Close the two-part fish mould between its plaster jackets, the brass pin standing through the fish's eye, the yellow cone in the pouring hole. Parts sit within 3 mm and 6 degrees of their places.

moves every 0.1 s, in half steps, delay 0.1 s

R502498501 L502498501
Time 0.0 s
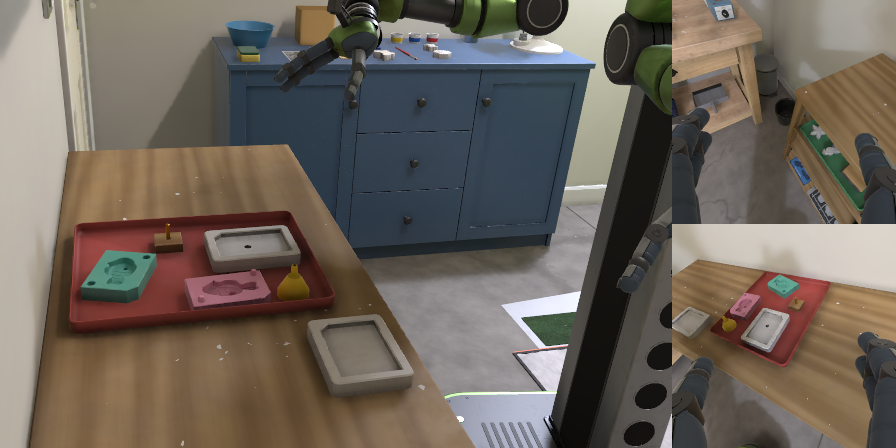C526 R496580546449557436426509567126t500425646i512574647m488574647e597551609 L590580392475561425405500532126t500575645i512426647m488426647e615550514

L497500505
L492500511502504501500
L474502527506510501500
L454502543510516499500
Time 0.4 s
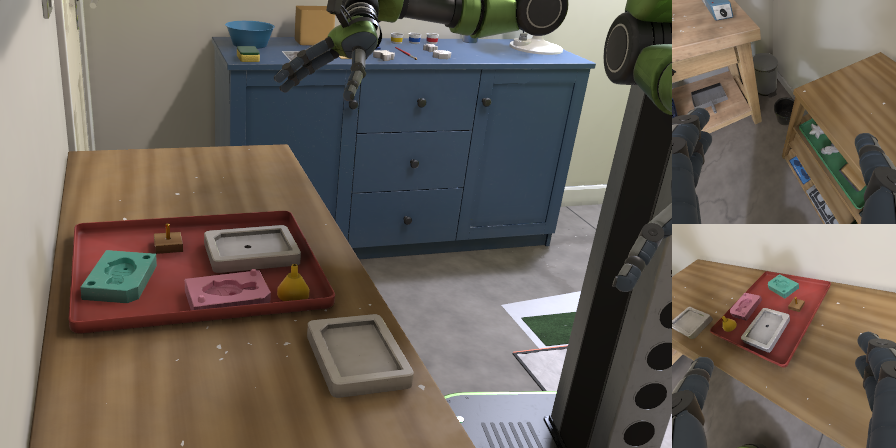C526 R496580546449557436426509567126t500425646i512574647m488574647e596551609 L588580393473562426406500534126t500575645i512426647m488426647e615550514

L427502563513524498500
L406500581515534494500
L392496594515542494500
L387494603511548492500
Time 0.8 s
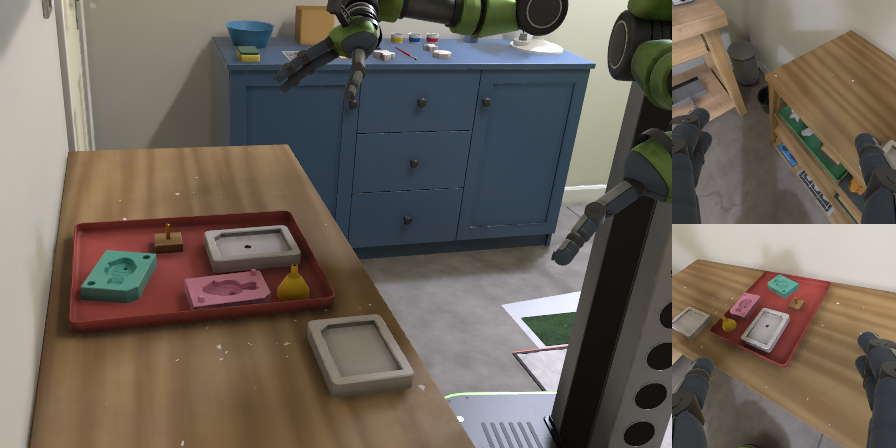C526 R496580546449557436426509567126t500425646i512574647m488574647e596551609 L572581406463568437414499551126t500575645i512426647m488426647e618550518

L385490606507552492500
L387486607503556490500
L387482607499558490500
L388478610496560491500
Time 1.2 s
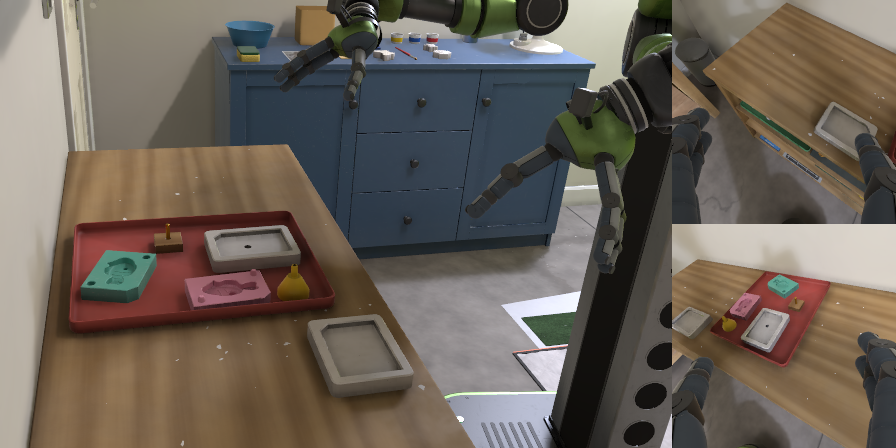C526 R496580546449557436426509567126t500425646i512574647m488574647e597551609 L551579425449573453434503575126t500575645i512426647m488426647e622549517

L392476612493560492500
L392474614492562493500
L396472616490560497500
L398468617489558499500
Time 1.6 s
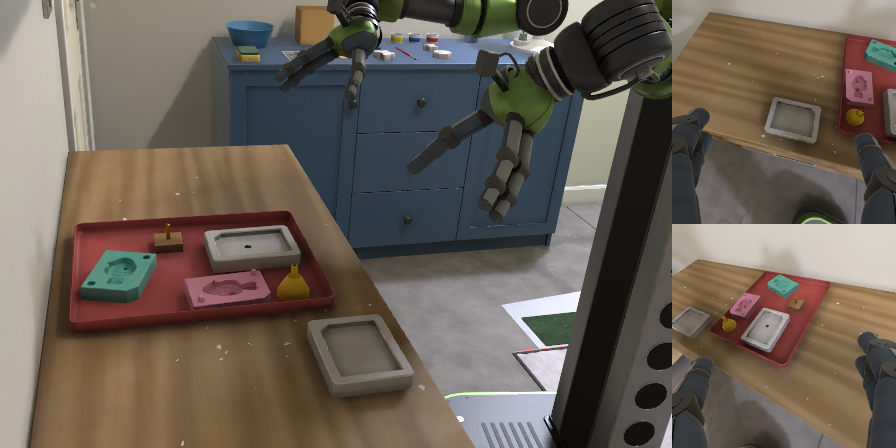C526 R496580546449557436426509567126t500425646i512574647m488574647e597551609 L532575445439574470465510593126t500575645i512426647m488426647e625550511

L401464619489554499500
L403462620490552501500
L405460624490548501500
L409458626491544504500
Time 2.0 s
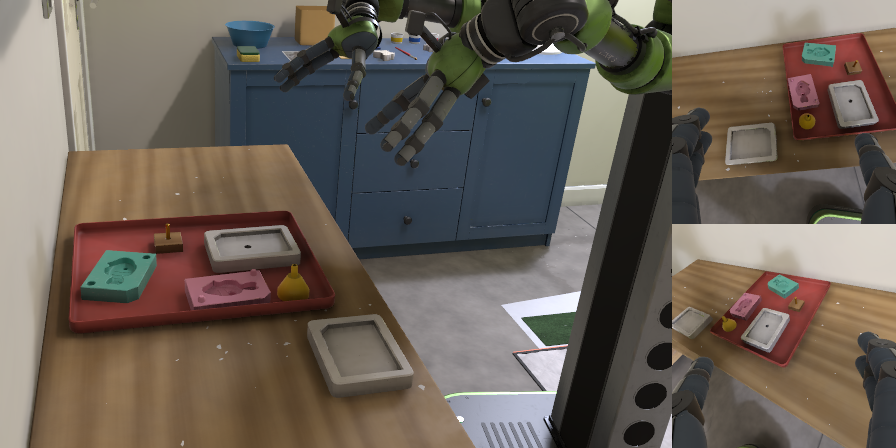C526 R496580546449557436426509567126t500425646i512574647m488574647e597551609 L514569467433572485495516599126t500575645i512426647m488426647e621551504

L414456629490540506500
L418456631492536507500
L427458626493532508500
L440460615493526508500
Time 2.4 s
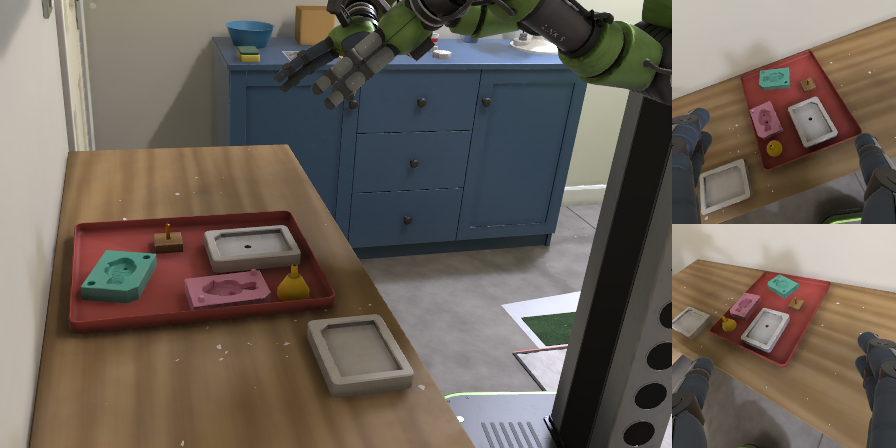C526 R496580546449557436426509567126t500425646i512574647m488574647e597551609 L499562489428570496516522596126t500575645i512426647m488426647e612551499

L457468593496520507500
L473476567497514505500
L485486540500508504500
L494492519
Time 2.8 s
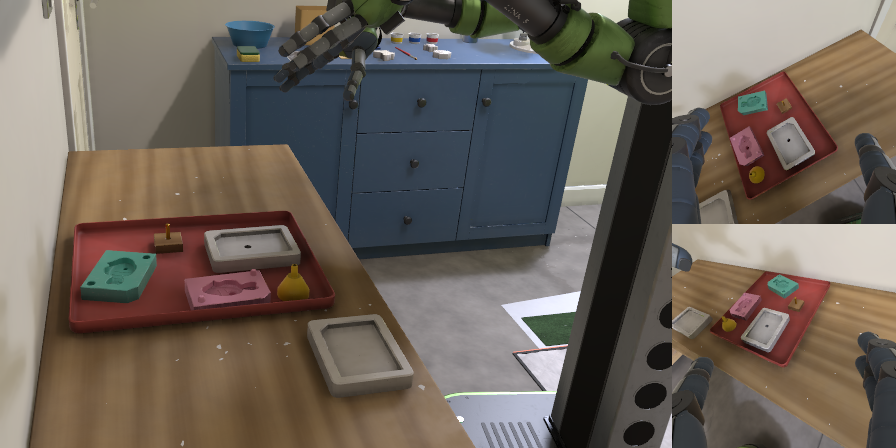C526 R496580546449557436426509567126t500425646i512574647m488574647e597551609 L493557503426567501525525593126t500575645i512426647m488426647e607551499

hold
hold
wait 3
L504498500
hold
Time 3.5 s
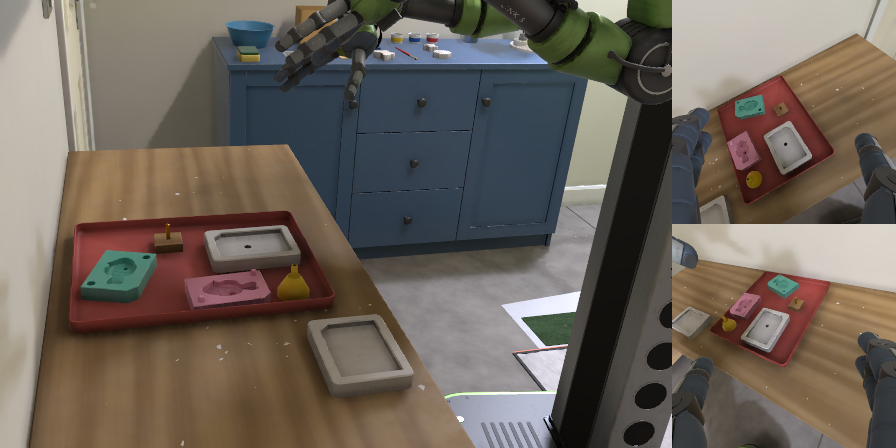C526 R496580546449557436426509567126t500425646i512574647m488574647e597551609 L492557504426567502525525593126t500575645i512426647m488426647e607551499

hold
hold
hold
B501502501
B503509502
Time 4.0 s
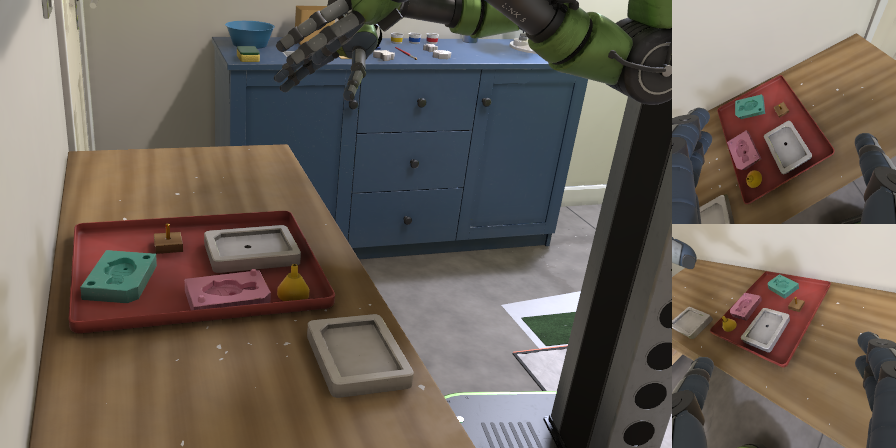C526 R496580546449557436426509567126t500425646i512574647m488574647e597551608 L493557503426567502525525594126t500575645i512426647m488426647e607551498

B506518503
B508527505
R501500489 B511535507
B513543509
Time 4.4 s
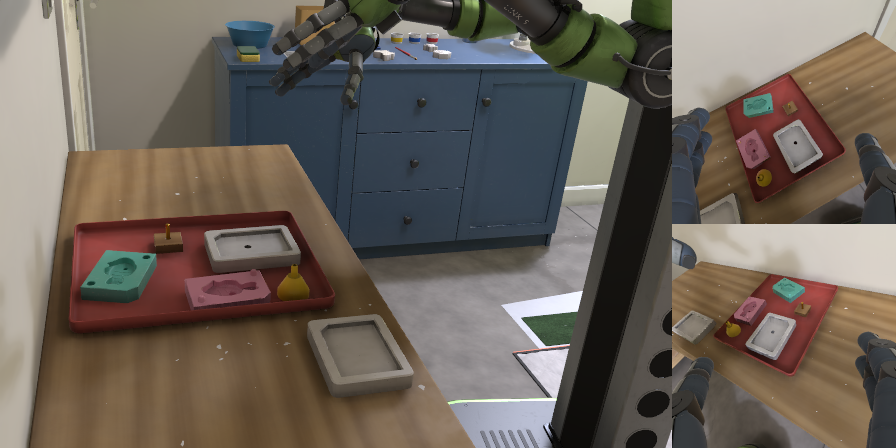C526 R494580534450557435425509565126t500425646i512574647m488574647e593551597 L491557491426567500524525594126t500575645i512426647m488426647e606551487

B515550510
B517555512
B518559513
B519563513
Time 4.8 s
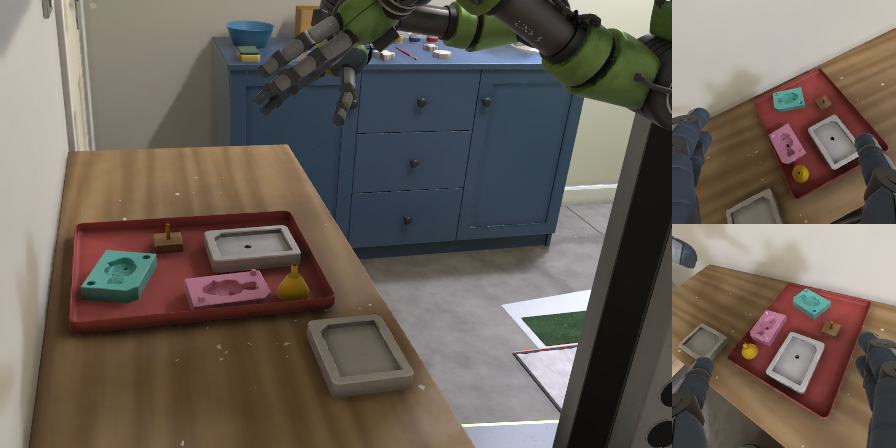C526 R490580505452557433423509563126t500425646i512574647m488574647e587551572 L489557462426567498520525595126t500575645i512426647m488426647e603551463

L503498499 B520565513
B520566513
B520565514
B519564513
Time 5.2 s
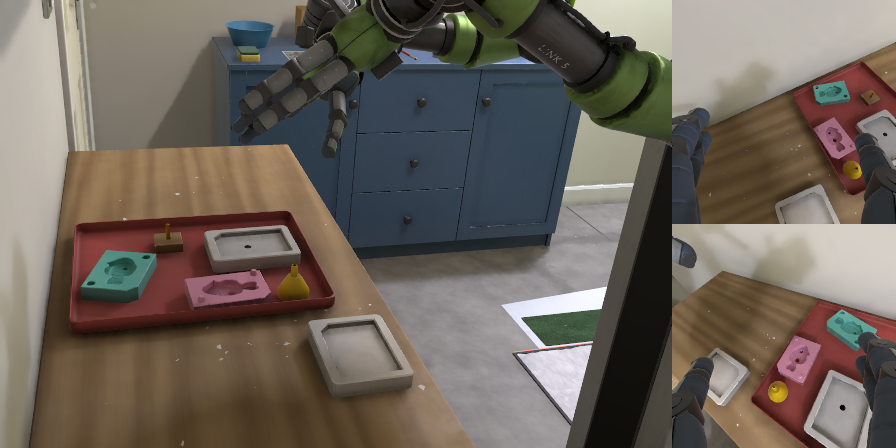C526 R486580470455557431420509560126t500425646i512574647m488574647e581551542 L487557428426567495517525595126t500575645i512426647m488426647e602551433

B519560513
B517556512
B516551511
B514545509
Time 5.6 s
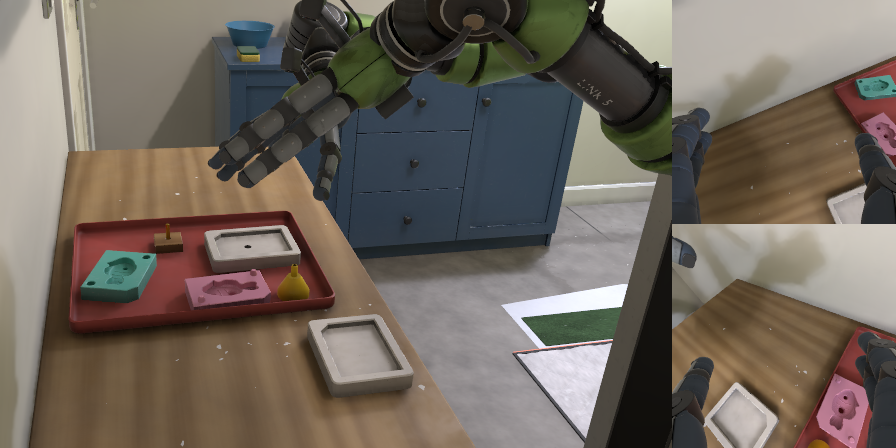C526 R485580440457557430418509557126t500425646i512574647m488574647e577551515 L487557397426567493513525596126t500575645i512426647m488426647e601551407

B512537507
B509529506
B506521504
B504512503
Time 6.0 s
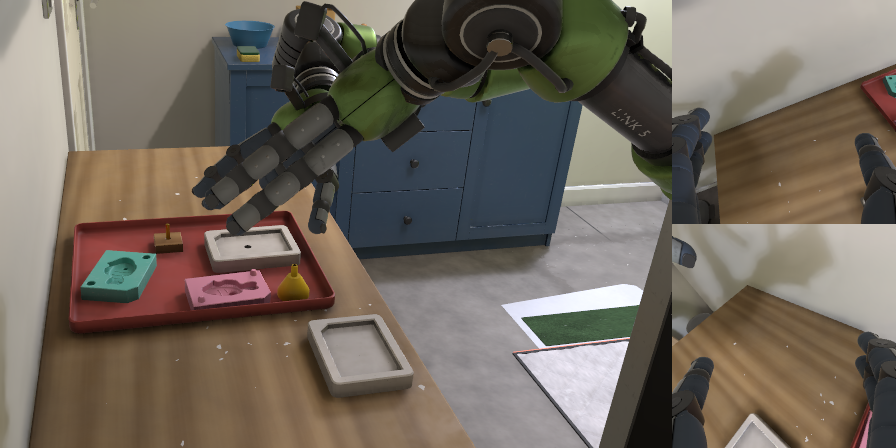C526 R484580423458557429417509555126t500425646i512574647m488574647e575551500 L487557380426567492511525596126t500575645i512426647m488426647e601551393

hold
hold
hold
hold
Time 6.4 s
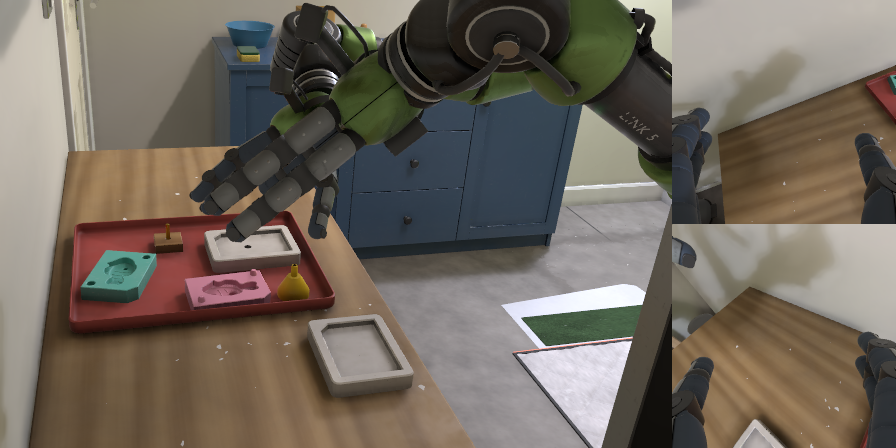C526 R484580423459557429417509555126t500425646i512574647m488574647e575551499 L487557380426567491511525596126t500575645i512426647m488426647e601551392

hold
hold
hold
L503502500
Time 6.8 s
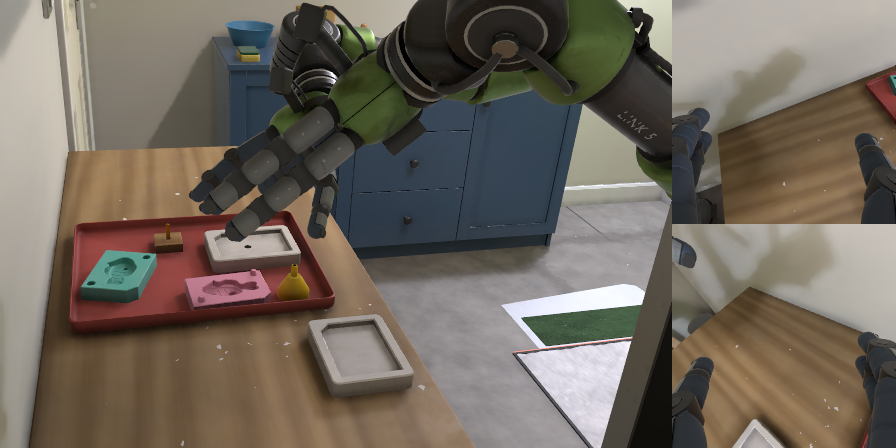C526 R484580422459557429417509555126t500425646i512574647m488574647e575551499 L487557380426567491511525596126t500575645i512426647m488426647e601551392

Re498510499 L503508502e498510499
R502496504e498518499 L502516504e498518499
Re498526499 L502522504e497526500
Re496530499 L502528501e497530500
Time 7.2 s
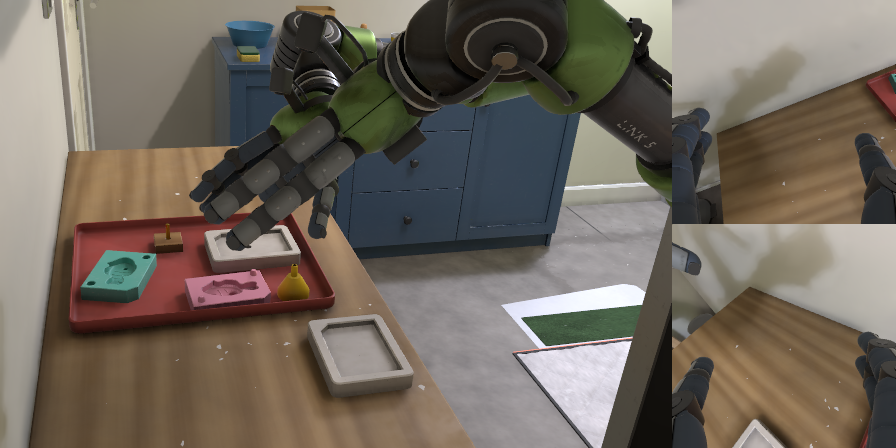C526 R484580423459557429417509555126t500425646i512574647m488574647e575553499 L487559380426567491511525596126t500575645i512426647m488426647e601553392

Re496536499 L503534500e498536499
Re494542498 L503540500e498542499
Re494546498 L503542500e498546499
Re492548497 L502546501e498548499
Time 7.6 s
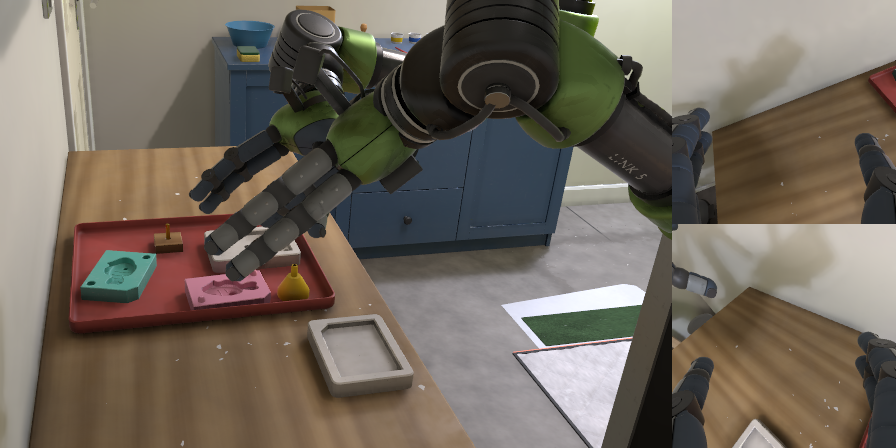C526 R484580423459557429417509555126t500425646i512574647m488574647e574560499 L487566380426567491511525596126t500575645i512426647m488426647e601560392

Re490548497 L502548501e498550499
Re488550496 L502550501e498550499
Re488550496 L502552501e498552499
Re486550495 L502552501e498552499
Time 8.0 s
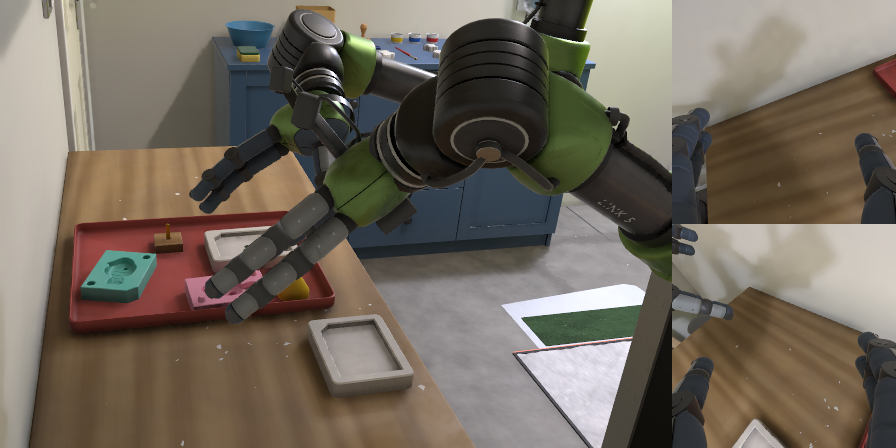C526 R484580423459557429417509555126t500425646i512574647m488574647e573569498 L487575380426567491511525596126t500575645i512426647m488426647e601569392

Re485550496 L502550501e498552499
Re484550495 L503546500e498552499
R503500500e484546495 L503542500e498548499
Re485540496 L502538501e498542499
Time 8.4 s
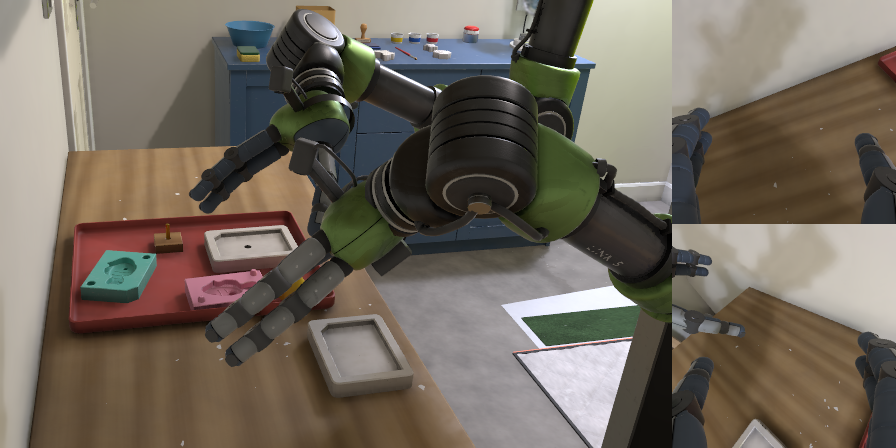C526 R484580423459557429417509555126t500425646i512574647m488574647e570578497 L487584380426567491511525596126t500575645i512426647m488426647e601578392

Re486534495 L502534501e498536499
Re488528496 L502528501e498530499
R502500501e490522497 L502522501e498524499
Re492516497 L502516501e498516499
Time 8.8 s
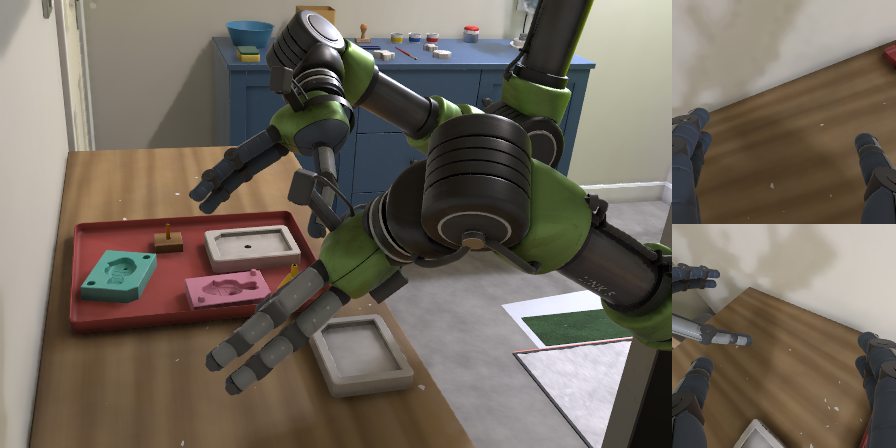C526 R484580422459557429417509555126t500425646i512574647m488574647e568583497 L487590380426567491511525596126t500575645i512426647m488426647e601584392

hold
hold
hold
R502502501502500501500t500501500i500499500m500499500
R492506504504498508500t500505500i500495500m500495500
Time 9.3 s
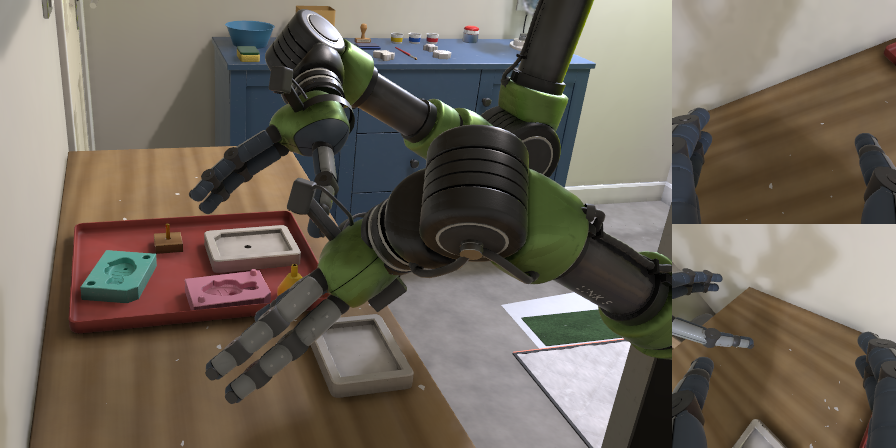C526 R484580423459557429417508555126t500425646i512573647m488573647e568584497 L487591380426567491511525596126t500575645i512426647m488426647e601585392

R478510509511496518500 L503500500
R456518515522492534500t500504500i500496500m500496500
R439526522532488547500t500504500i500496500m500496500
R426534529544482558500t500507502i500495501m500495501
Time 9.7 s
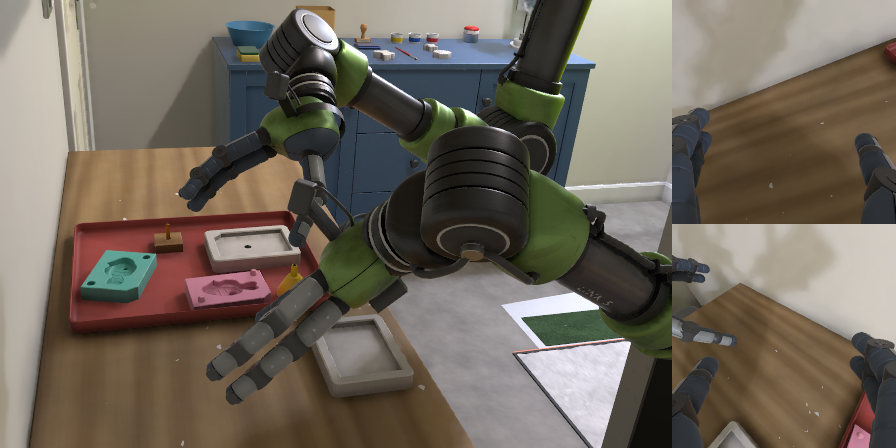C526 R477583425452557433415488551119t500431646i512567647m488567647e564583496 L487591380426567491511525596126t500575645i512426647m488426647e601585392

R420540533552474561500t500502500i500498500m500498500
R422540537557466560500t500508501i500494501m500494501
R428540539559460554500t500499499i500501499m500501499
R434540541561454548500t500506501i500495501m500495501
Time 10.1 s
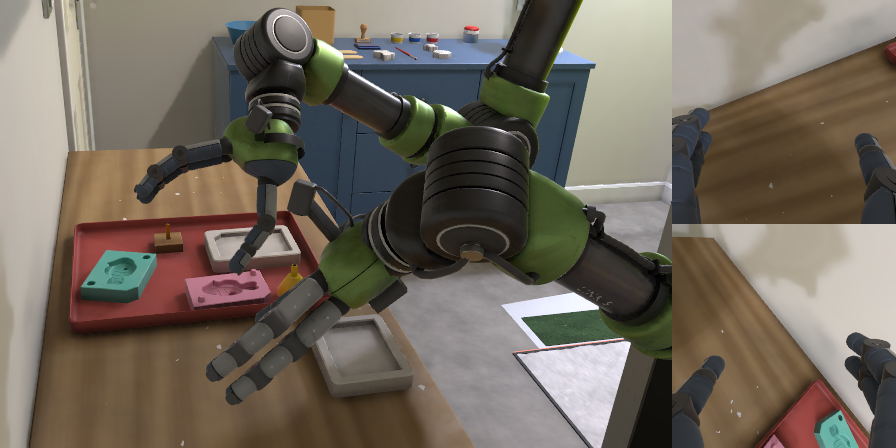C526 R463590431442557441420444524108t500438647i512563648m488563648e557581493 L487591380426567491511525596126t500575645i512426647m488426647e601585392

R439542542562450541500t500496499i500503499m500503499
R445542544565444534500
R448544546565442526500
R450544550565438516500
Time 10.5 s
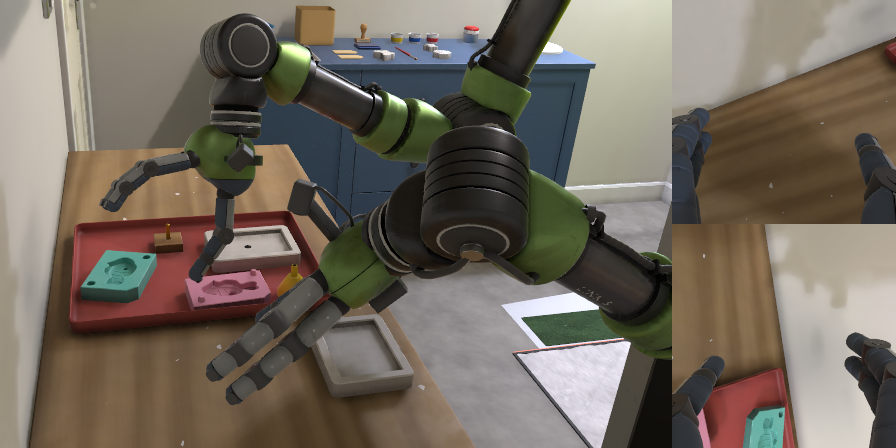C526 R452598439447566446436428474113t500434646i512565647m488565647e547578490 L487591380426567491511525596126t500575645i512426647m488426647e601585392

R452544554566438509500
R453540560566436499500
R456536565565436494500
R460530570565436486500
